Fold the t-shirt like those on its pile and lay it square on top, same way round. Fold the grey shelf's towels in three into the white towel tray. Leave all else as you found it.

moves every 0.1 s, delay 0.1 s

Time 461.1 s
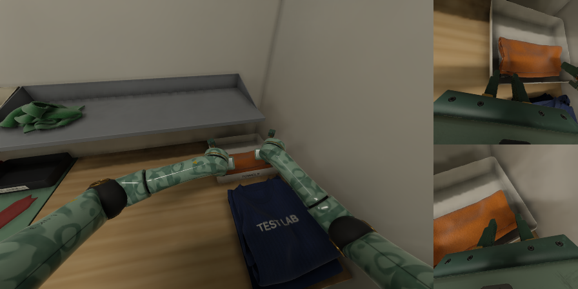C540 R562627381520573565598481491040e583598281 L507625359514578562599483499026e434582296 E500540

R492497490 L490485467494493498500
R494498491 L489485469493487496500
R495498491 L490485470492485496500
R494497491 L490484472492485496500
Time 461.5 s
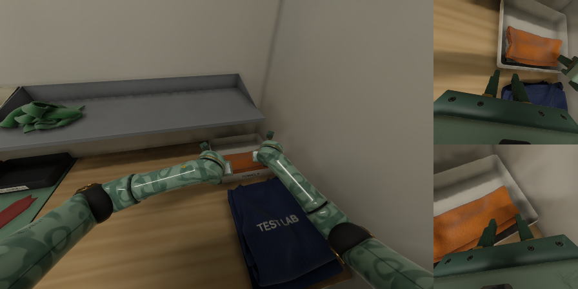C540 R558625376520573565598482490040e582600279 L503618345512582557597479509026e428584294 E500540

R494497492 L490484474492485496500
R495498493 L489484475492485496500
R496499494 L489483477492485496500
R496498494 L489483479492484496500
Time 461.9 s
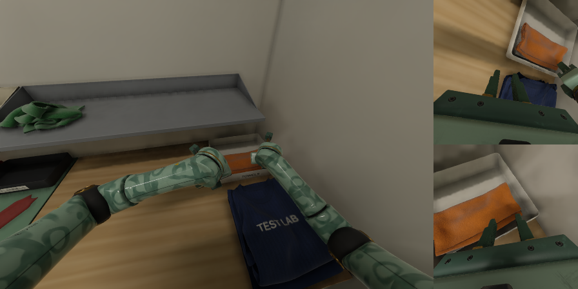C540 R556625373520573565598482490040e581602277 L499611333506587549591475533026e428584294 E500540

R497498495 L489483481492484495500
R498499496 L490483485492485496500
R498500498 L492486490493488497500
R499500499 L494490493495492498500
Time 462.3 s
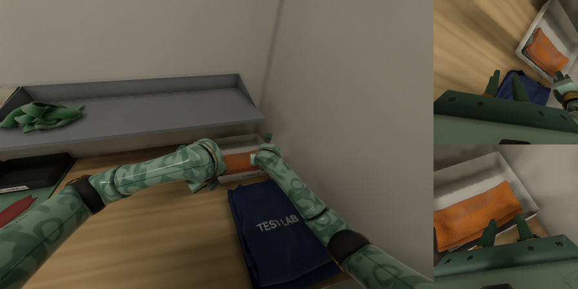C540 R555624371521573565598481490040e581603276 L495605326503591541581474552026e425577298 E500540

L497495496497496499500
hold
R500499499
hold
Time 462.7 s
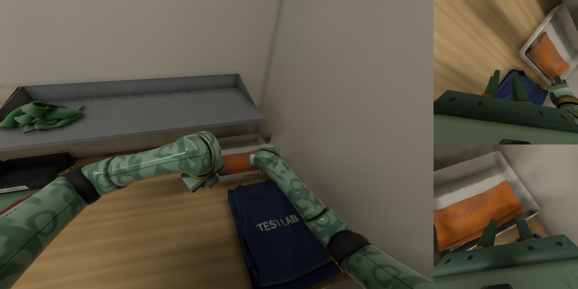C540 R554624371520573565598481490040e581603276 L493602324501593536575475562026e424572299 E500540

B500501501
B499507506
B497518516
B495530527
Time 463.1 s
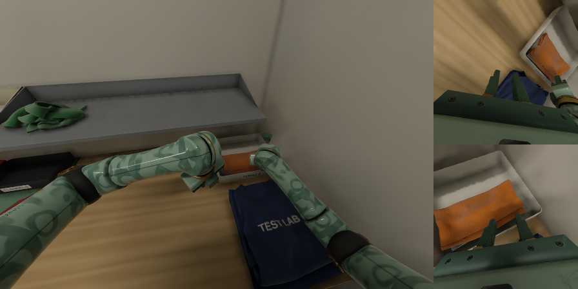C540 R554624371520573565598482490040e581603275 L493602324501593536575476562026e424572300 E500540

L495499499 B493539536
B491544541
B491545541
B492542538
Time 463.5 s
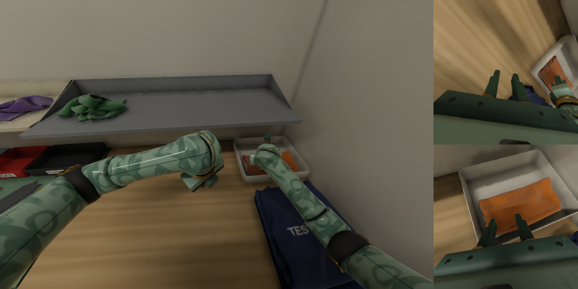C540 R555624370520573565598481490040e584603275 L493602324501593536575475562026e428572301 E500540

B494534531
B496523521
B498510510
hold
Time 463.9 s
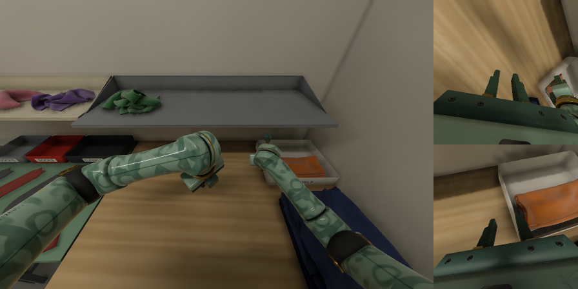C540 R555624371521573565598481490040e582603276 L493601324502593536575475562026e426572300 E500540

hold
hold
hold
hold
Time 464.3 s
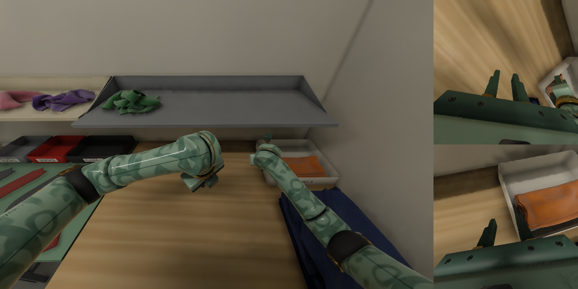C540 R554624371520573565598481490040e581603276 L493602324501593536575475562026e424572299 E500540

hold
hold
hold
hold
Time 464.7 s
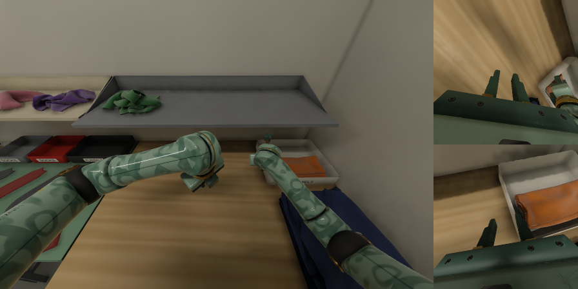C540 R554624371520573565598482490040e581603276 L493602324501593536575475562026e424572299 E500540

Re505497502
Re515490507
R500499500e522483511
Re523479513
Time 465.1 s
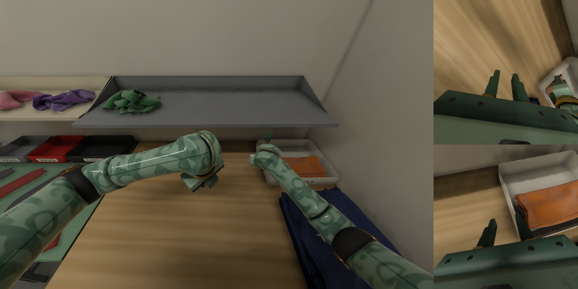C540 R554624371521573565598481490040e583601277 L493601324501593536575475562026e424572299 E500540

Re522478513
Re520477513
Re518476512
R500498495500500501500e514483507 L495494500500497499500
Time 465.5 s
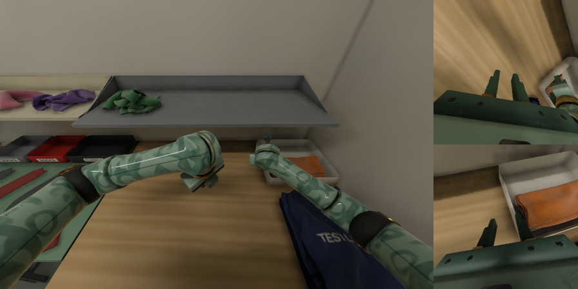C540 R554624371521573565598481490040e592592283 L493601324501593536575475562026e424572299 E500540

R499496488500501502500e510494499 L489487500499494497500
R498494481499502503500 L483479500498490494500
R497493476499503504500 L478473501497487493500
R497492475499503504500 L476471502497485493500
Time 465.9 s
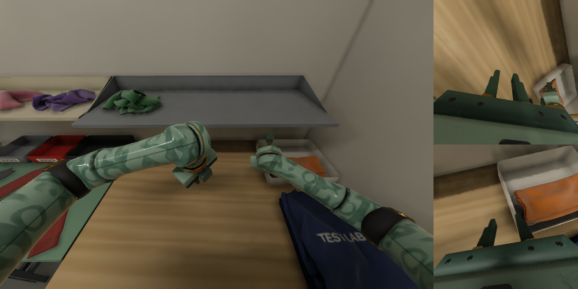C540 R554622365519574564598485488040e597588283 L488595324503594534566472570026e419568300 E500540

R497492475499503504500 L476471503497485492500
R497491476499503505500 L476472503497485492500
R498491478499503505500 L476474504497485493500e478482493
R498492480499503504500 L477476504497485493500e479485492
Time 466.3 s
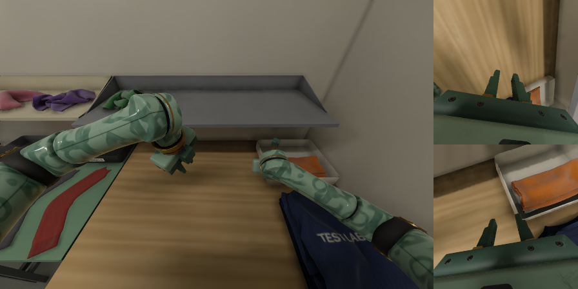C540 R553619354517576563598491484040e601590279 L477583325507595532545469584026e408557298 E500540

R498492481499503504500 L478477505497484492500e480486491
R499492483499503504500 L478479505497484492500
R500491485499504505500 L477480505498485493500
R499492487497505506500 L478483505498487494500
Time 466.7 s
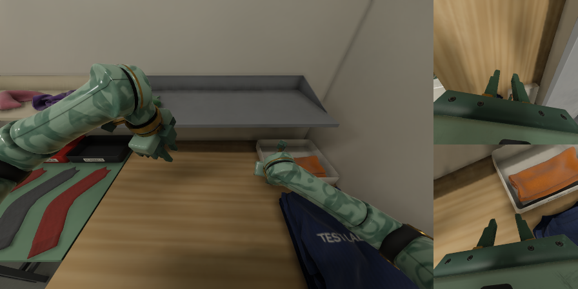C540 R552615346515578561598497480040e603592276 L468573327511595530521469593026e399551294 E500540

R499492488495505509500 L478484506498489494500
R499493489493506511500 L478485508498490495500
R500492490492507512500 L478485508498491496500
R500492491491507513500 L478485509499491496500
